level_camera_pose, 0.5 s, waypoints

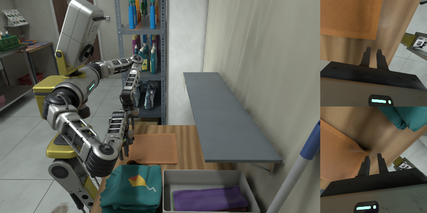R -181 670 812, 1 100 0, -67 1 -74, 22. L -184 683 1089, 2 100 -5, -100 2 2, 19. Base. Camera 1559, 0 45 89, 100 1 0
R455668453501600500433501426022 L454671522502600495400502502019 B500500500

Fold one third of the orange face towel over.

R458665455500600499459500409022 L454665523500600499400500502022
